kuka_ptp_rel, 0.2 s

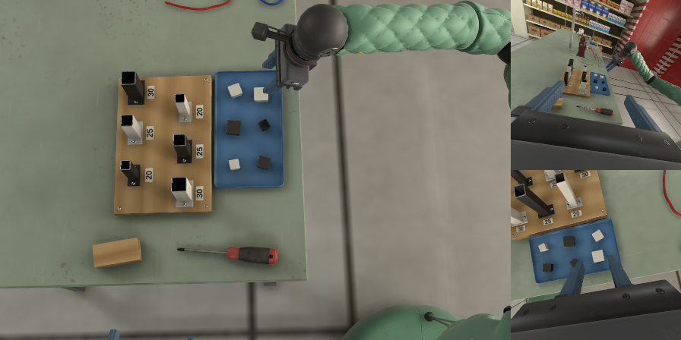R joints 65 51 -46 116 -102 92 14, 749 -233 910, 33 29 -90, 66 -75 0, 44. L joints 32 42 14 139 -87 78 8, 552 273 1086, 54 -81 -23, -82 -57 8, 110. Torso joints 449. Camera 406 154 2086, 20 -18 -96, -76 -65 -3

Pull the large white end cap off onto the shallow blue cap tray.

R: PTP_REL {A1 0.95, A2 0.61, A3 0.81, A4 0.39, A5 1.47, A6 1.08, A7 0.19}
